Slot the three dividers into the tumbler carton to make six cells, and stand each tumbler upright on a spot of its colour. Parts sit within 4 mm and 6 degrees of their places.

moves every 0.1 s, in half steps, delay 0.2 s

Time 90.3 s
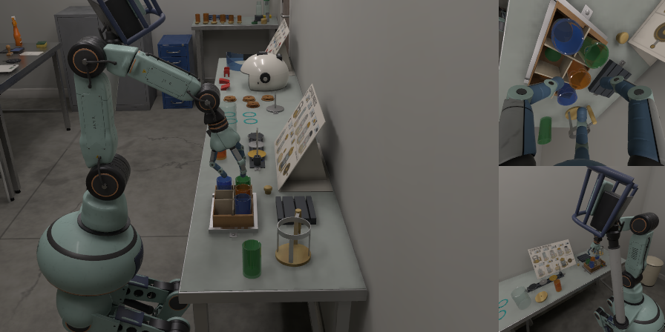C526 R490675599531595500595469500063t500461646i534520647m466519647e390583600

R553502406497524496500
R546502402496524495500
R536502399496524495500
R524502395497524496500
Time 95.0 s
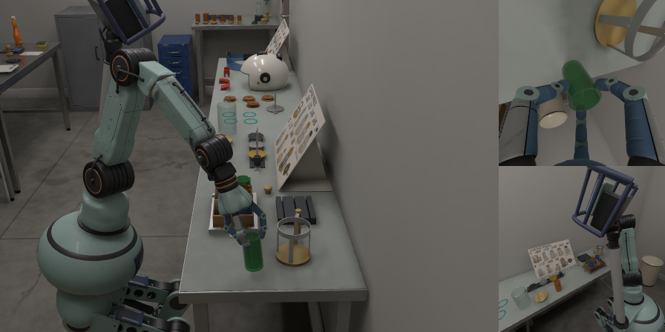C526 R498682527536590477575457450047t500470646i528515646m471515646e417588593

R512416541501492503500
R520434565501492503500i487495495m513496496
R524460583499494502500
R525482593500494500500
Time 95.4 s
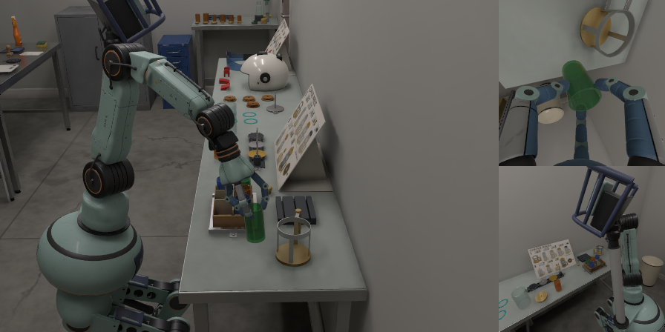C526 R501664535536591479578459453047t500470646i528515646m471515646e411586598

R521496600502492501500
R513500602502492501500
R502498598502494501500
R491498602502494501500i487496496m514496496
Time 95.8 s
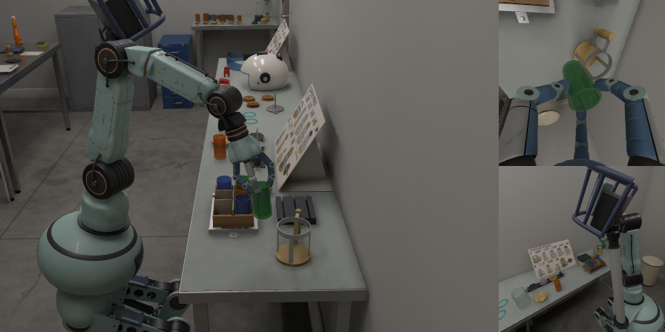C526 R505662556536591480581459457047t500470646i528515646m471515646e405585601

R475498598502492501500
R460500592502492501500
R446500584502492501500
R433498578504494502500
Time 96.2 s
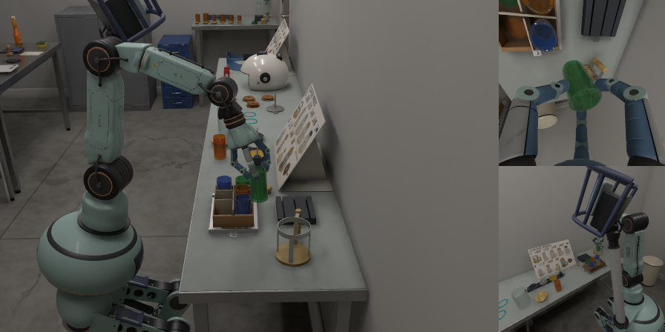C526 R500662578536592482583460461046t500471646i528516646m472516646e394584602

R425498571504494502500
R423500568502494501500
R428504561502494501500
R441510550503494504500
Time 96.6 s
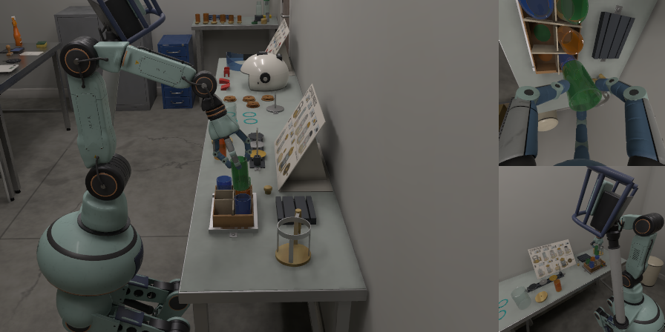C526 R484662594537592485585460465046t500471646i528516646m472516646e377584598

R462518532
R483520514502498501500
R495514504
R499508502i486497496
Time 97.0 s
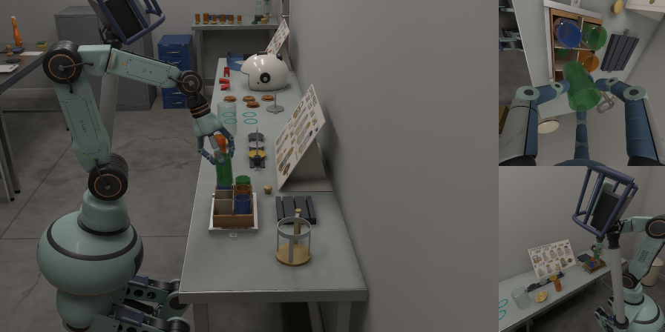C526 R475665601537592487586461467046t500471646i528516646m472516646e371585592

hold
hold
R500498500500498500500
hold
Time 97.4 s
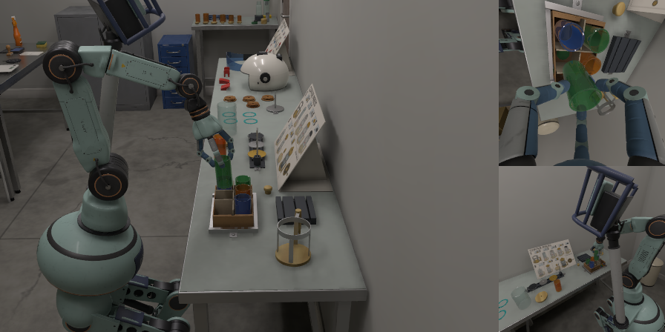C526 R475666601536592487586461467047t500471646i527516646m471516646e371585592

R500500500
hold
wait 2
R500512500500500504500
R501524503501502507500
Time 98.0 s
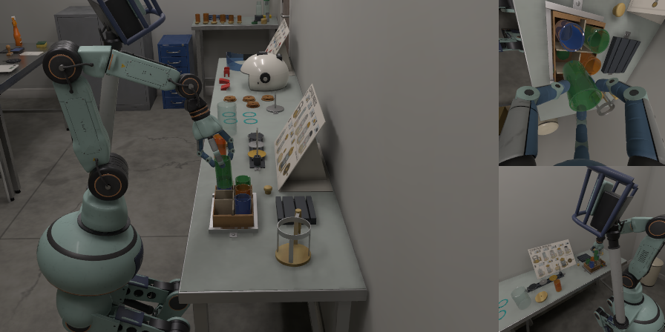C526 R475666601537592487586461468047t500471646i527516646m471516646e371585592

R501536503502502508500t500505498m514497496
R500540500501500507500
R500536500500500504500
R499534502
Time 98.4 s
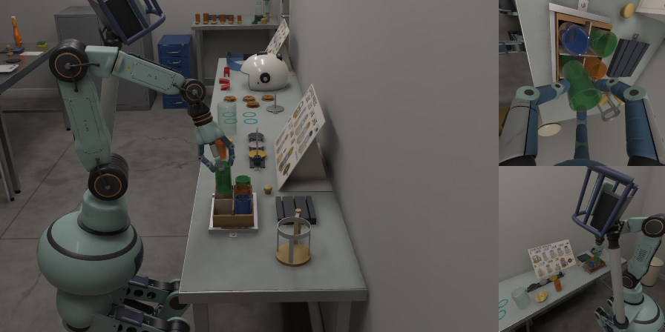C526 R475673602531594487588466467047t500471646i528517646m472516646e376584594

R499538502
R500546500
R500548500
R498546499m514496496
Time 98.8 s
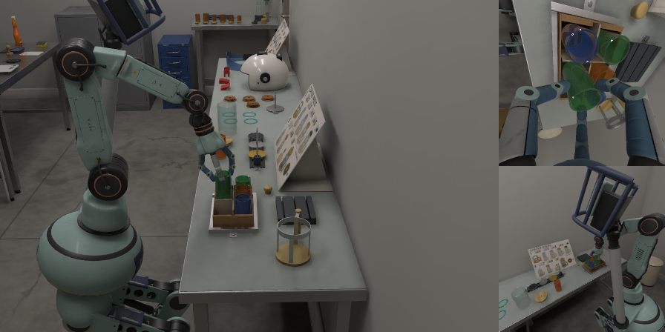C526 R475682602530594487588467467047t500471646i528517646m472516646e381584595

R498538499
R500528500
R500520500m515497496
R500514500
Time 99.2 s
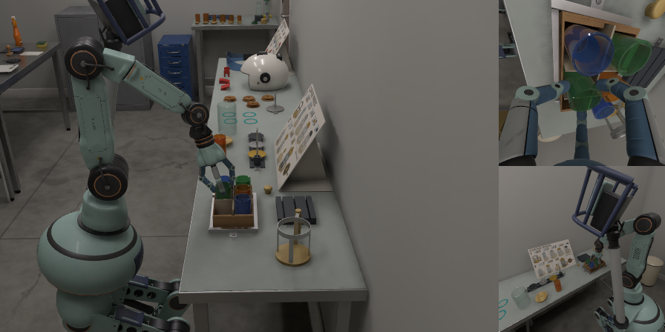C526 R475691602530594487588467467047t500471646i528517646m472516646e386583596

R500506500
Rm514496496
hold
hold
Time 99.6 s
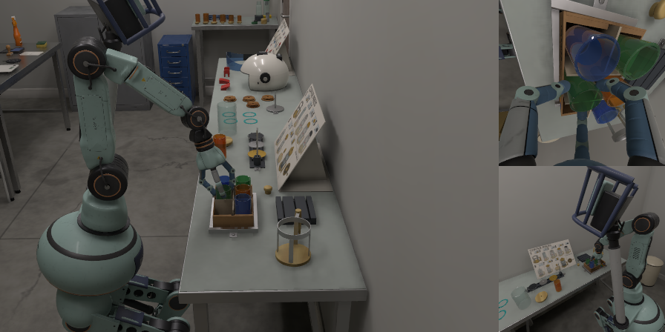C526 R475693602531594487588467467046t500472645i528517646m472517646e387583596

R500500500
Rt500504499
hold
hold
R500500500
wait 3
R500500500
hold
Rm515496496
hold
Rt500503499i488497497m512497497
Rt500501500i496499499m505499499
Rt500499500i501500500m499500500
Rt500497500i502501500m498501500
Rt500495500i504502500m496502500
Rt500492500i506503500m494504500
Rt500493501i504502500m496502500
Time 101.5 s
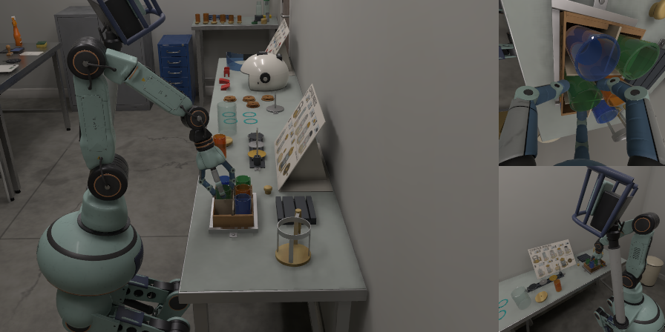C526 R475692602530594487588467467051t500469646i530517646m470517646e387583596

Rm498501500
hold
R500490500t500499500
R502478501
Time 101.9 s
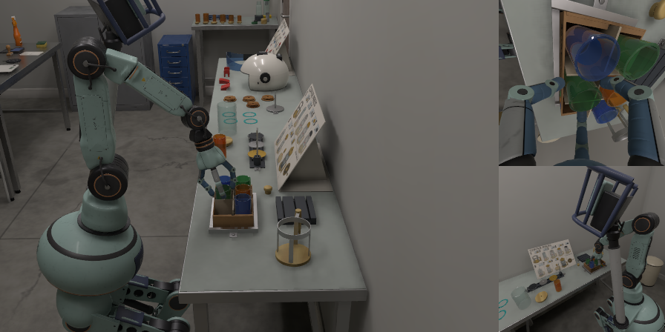C526 R475692602530594487588467467062t500462647i534520647m465520646e387583596

R502460501
R499446502500498500500
R499438520501486503500
R497444544502476505500
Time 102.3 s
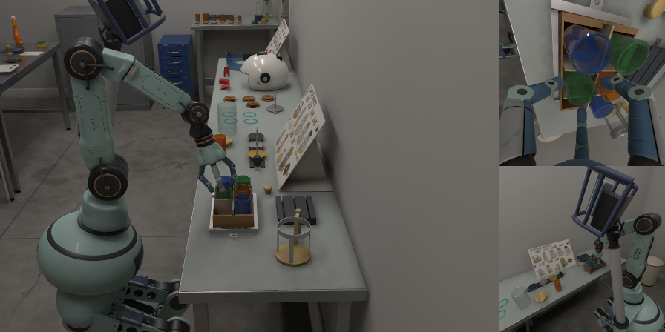C526 R475686602530594488588467467063t500461646i534520647m465520646e382584595

R496466571503472506500
R494488592504470505500
R492500600503470504500
R490502604503470504500
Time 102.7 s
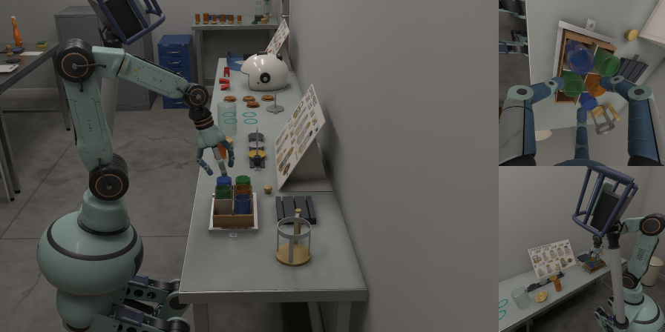C526 R474676614529595494594470483063t500461646i534520647m465520646e382584590

R492502604505470503500
R491502606505470503500
R492502604504470500500
R492502604504470500500
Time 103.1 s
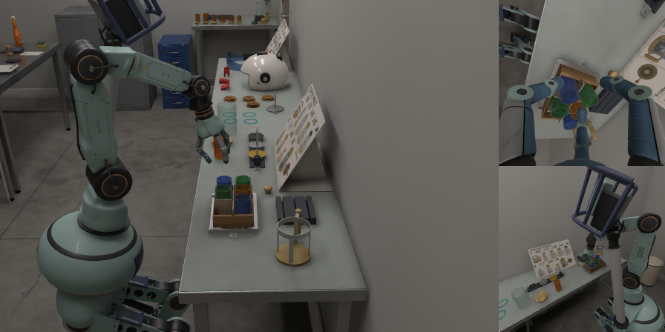C526 R472676636528596502596472504063t500461646i534520647m465520646e392584588

R492502604506470501500
R492502604506470501500
R491502602505470498500
R491502602505470498500
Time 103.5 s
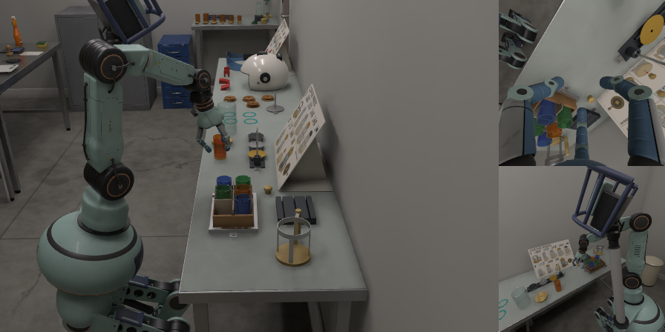C526 R470676659526596511593472525063t500461646i534520647m465520646e403585593

R492502604505470498500
R492504604506472497500
R493504603506472497500
R492502600506470497500
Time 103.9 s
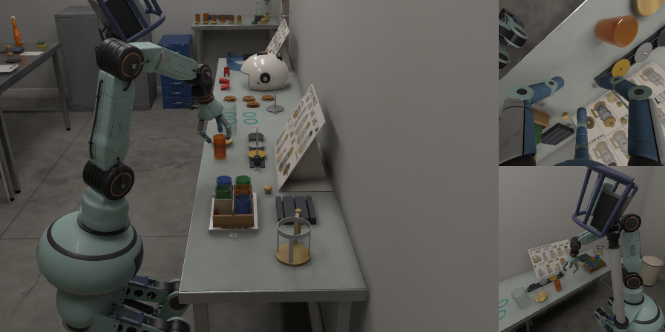C526 R468676682524595519585470544063t500461646i534520647m465520646e411586603

R493506594507472495500
R493510580507476495500
R495516552505482496500
R499522522504488497500
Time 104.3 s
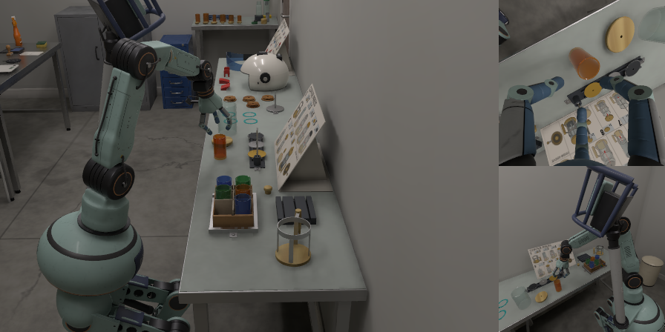C526 R466677703522594527573466559063t500461646i534520647m465520646e417589615

R502514505503492499500
R500508500
hold
R500502500
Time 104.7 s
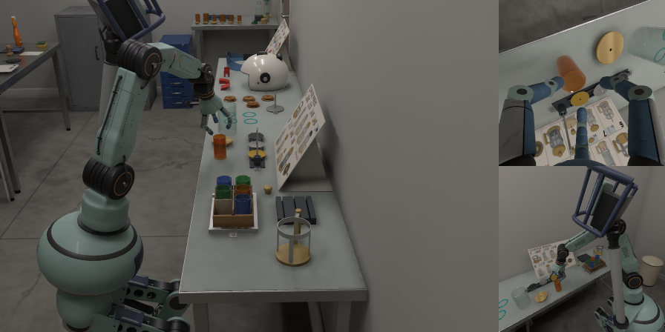C526 R466680709521593531567463565063t500461646i534520647m465520646e418590617

hold
hold
R500512496
R502526492501500498500
R504542493
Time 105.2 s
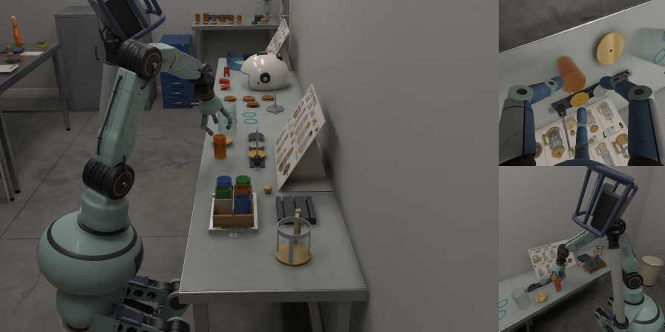C526 R465680708521593531567463565063t500461646i534520647m465520646e418590617

R502552496
R500546500
R498532499
R498516499
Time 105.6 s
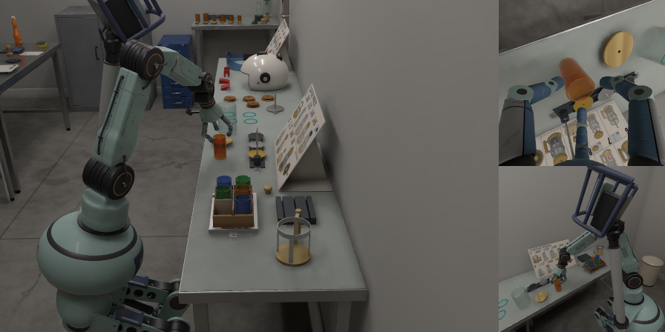C526 R466690707522593531567463565063t500461646i534520647m465520646e420592620

R500504500
hold
hold
Rt500506500i495497500m505497500
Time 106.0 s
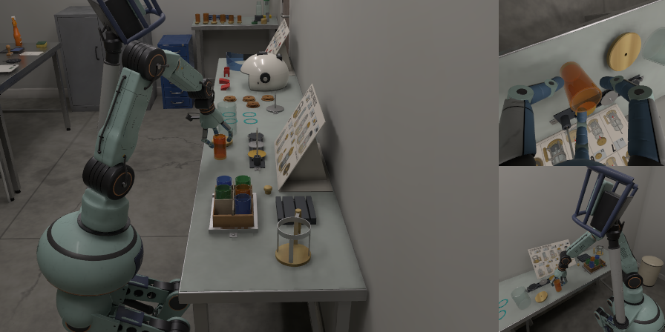C526 R466693707522592531567463565063t500461646i534520647m465520646e420592621

Rt500501500i498499500m502499500
Rt500505499i494496499m506496499
Rt500505500i496497500m504498500
Rt500504500m504498500
Rt500504501i501501501m500500501
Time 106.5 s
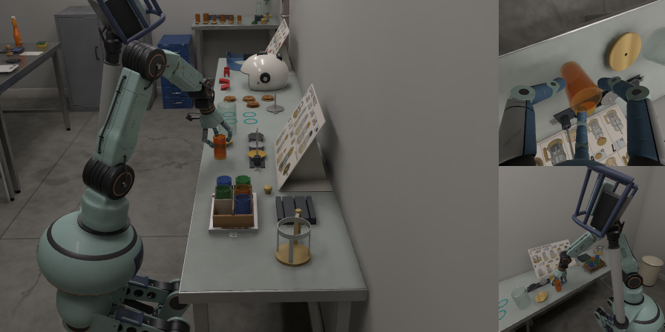C526 R466693707522592531567463565052t500466646i529517646m470517646e420592621

Rt500501499i497499499m502499499
Rt500505498i492496497m508496497
Rt500508497i487492495m513493495
Ri487493496
Rt500508498
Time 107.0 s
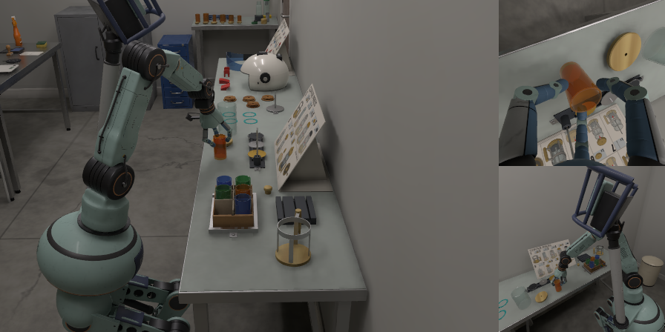C526 R466693707522593531567463565049t500469646i528516646m472516646e420592621

hold
hold
R500486500m512494497
R500466500
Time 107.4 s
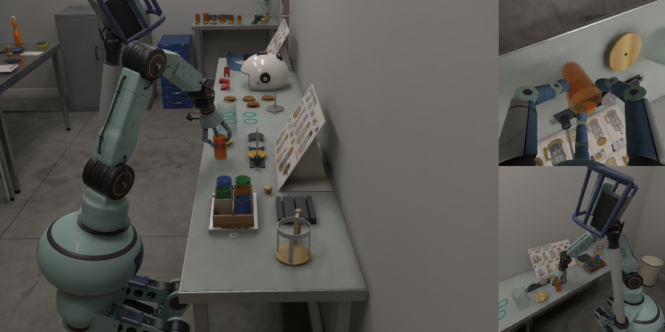C526 R466693707522593531567463565047t500469646i528515646m472516646e420592621

R500438500500502500500
R501414498500504500500
R500402487499514502500
R502404471495524504500
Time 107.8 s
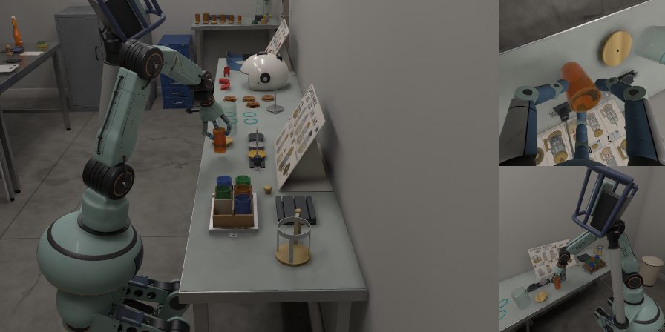C526 R466680707522592531567463564047t500469646i528515646m472516646e417590616

R505422444495528504500
R507446420497530505500
R508470400498528504500
R508490393496526503500
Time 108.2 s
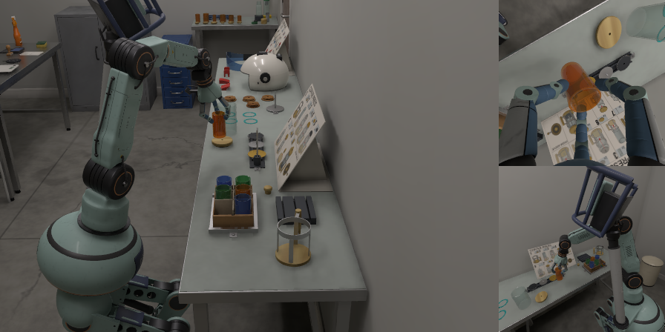C526 R467663695524594524580466549047t500469646i528515646m472516646e412587606

R508498393496524503500
R508500393496524503500
R508498393497524501500
R509498391497524501500
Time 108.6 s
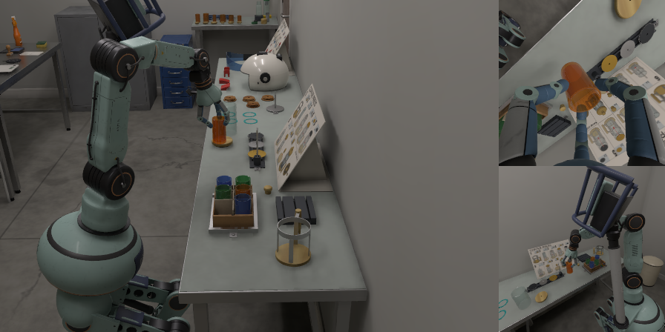C526 R469662671526595518589469534047t500469646i528515646m472515646e403585592

R509500391497524501500
R509500391497526501500
R509498394497526501500
R509498391498524499500
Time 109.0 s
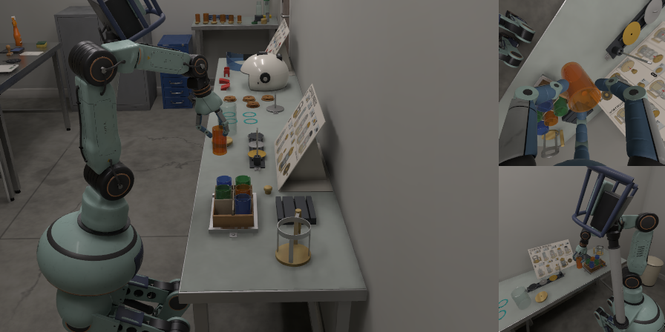C526 R470662648529595512594470517047t500469646i528515646m472515646e390584584

R509500391498524499500
R509500389498524499500
R509500389496524498500i488496496m513495496
R509498391496524498500
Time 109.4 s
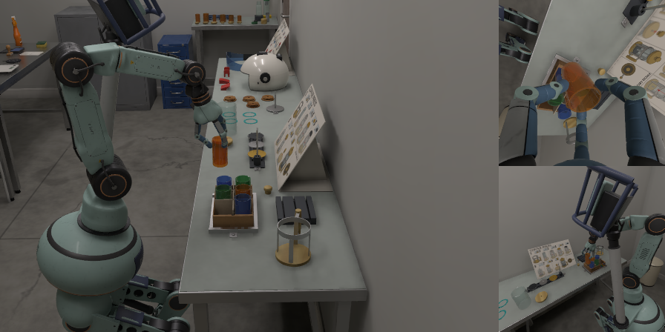C526 R472662624531595507595469500047t500469646i528515646m472515646e376585586

R509500389498526499500
R509502389499526497500
R509504398497524496500
R507508411497522496500
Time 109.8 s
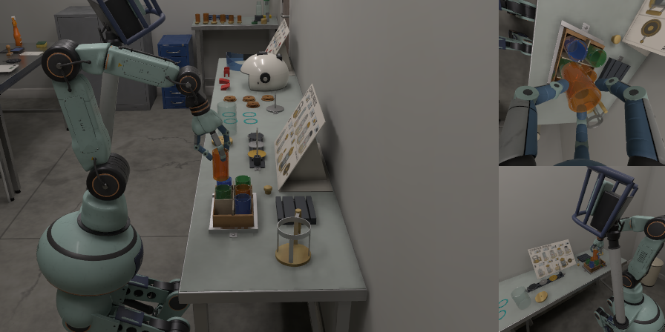C526 R474662600533595501593468482047t500469646i528515646m472516646e369585600

R505518439496516498500
R503522474498510499500
R502516492498506499500
R501508498
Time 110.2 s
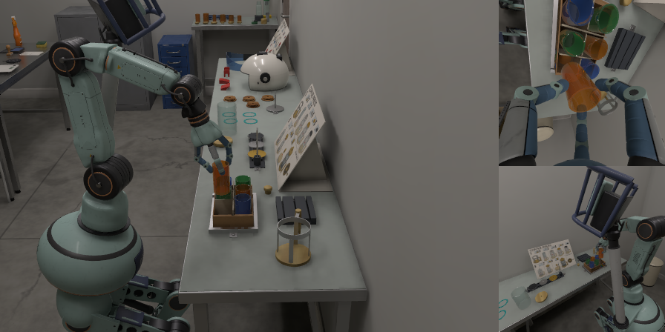C526 R475666587534594496590467471047t500469646i528515646m472516646e373585608

hold
hold
hold
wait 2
R501512498
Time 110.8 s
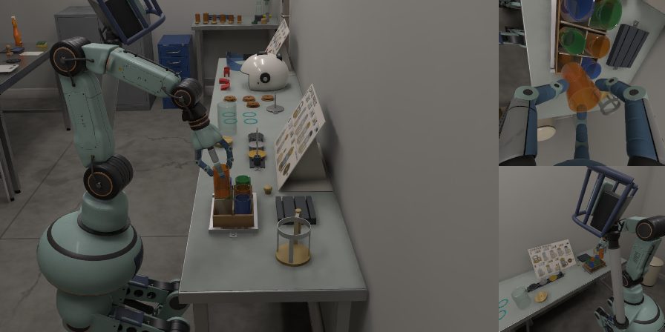C526 R475667587534594495589466471047t500469646i528515646m472516646e373585607

R501526498501500503500
R503534499
R502538501
R500536500
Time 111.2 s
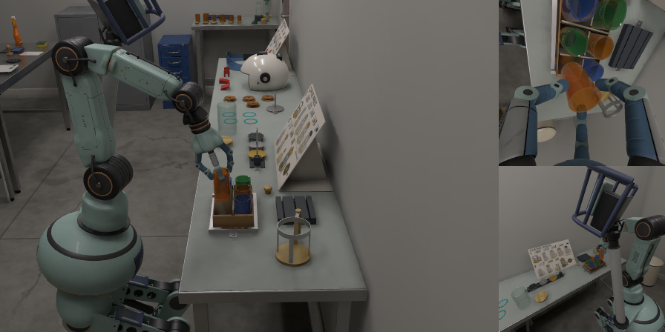C526 R476672586533594496590467470047t500469646i528515646m472516646e376585607

R500534500
R500538500
R499544502
R499546502
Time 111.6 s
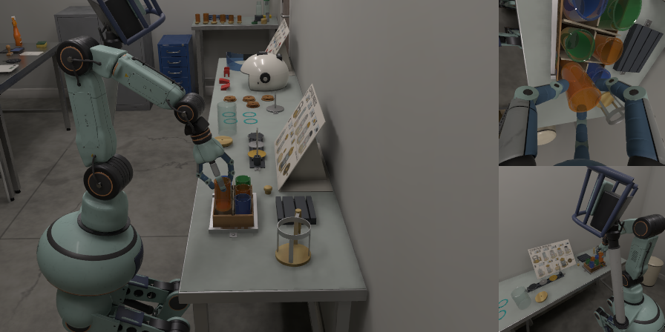C526 R476680586533594495590467470047t500469646i528515646m472516646e379584606

R500546500
R498538499
R498526499
R500520500
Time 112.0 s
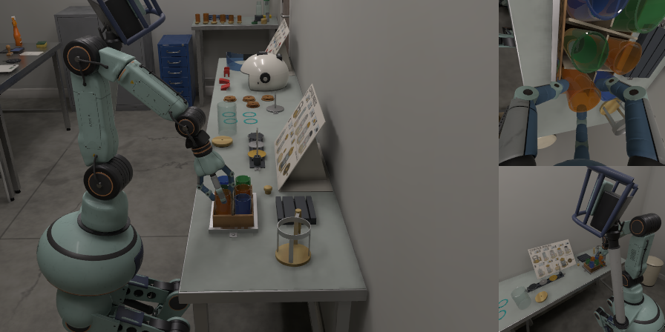C526 R476690586533594495590467471047t500469646i528515646m472516646e384584604

R500514500
R500506500
hold
R500502500
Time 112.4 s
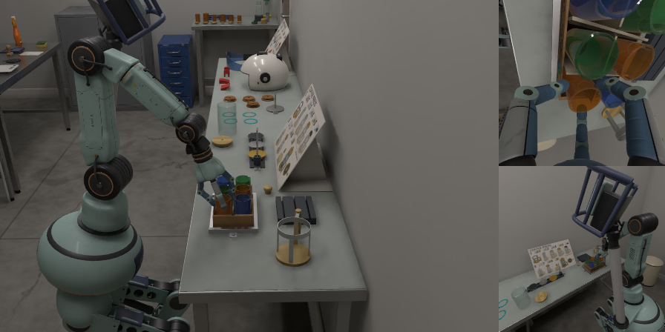C526 R476693586533594496590467470047t500470646i528516646m472516646e387583604

hold
R500500500
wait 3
R500500500
hold
hold
Ri487496497m513495496
Ri488496497
Rt500503499i494498499m506498498
Rt500499500i500499500m499500500
Rt500497500i502501500m498501500
Rt500496500i504502500m497502500
Rt500493500i505504500m495503500
Ri504503500
hold
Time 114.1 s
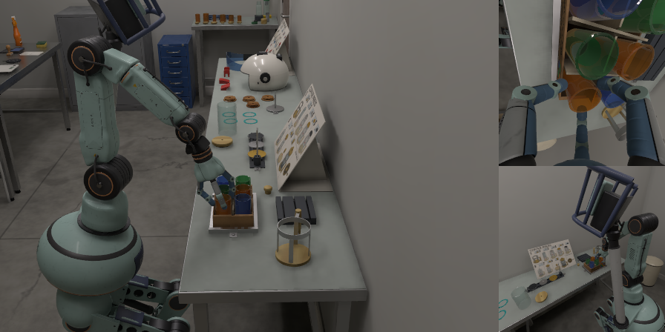C526 R476693586533594496590467470056t500465646i532518646m469518646e387583604

hold
R500492500
R500480500
R500462500
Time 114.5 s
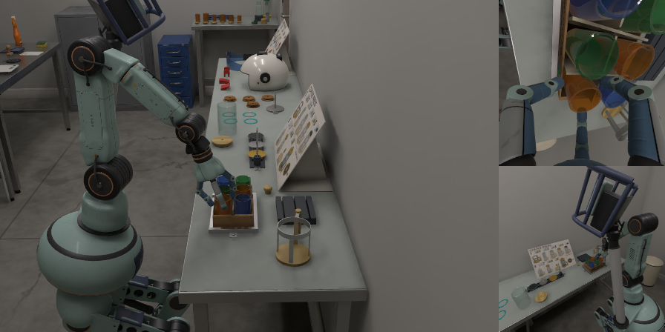C526 R476692586533594496590467470062t500461646i534520646m466520646e386584604

R500444500
R497430501
R493418501501500498500
R486414501500500496500
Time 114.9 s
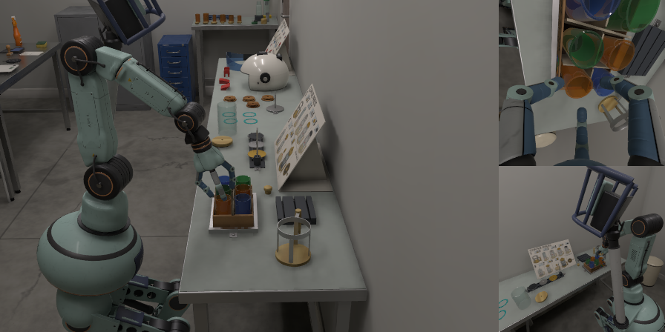C526 R475680586533594496590467470063t500461646i534520646m466520646e379584606

R476414503498500495500
R475432505
R482456504501500498500
R493478501
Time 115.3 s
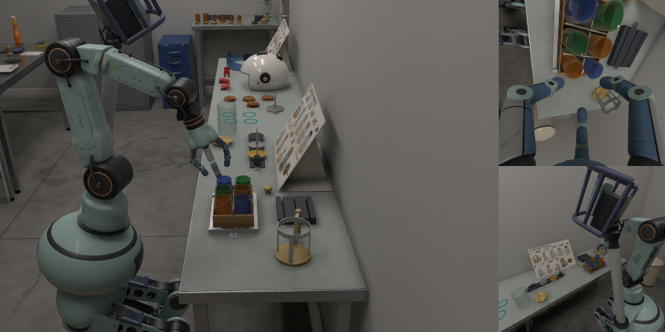C526 R471663587536593495589464471063t500461646i534520646m466520646e366586609

R496490500
R498496499
hold
hold
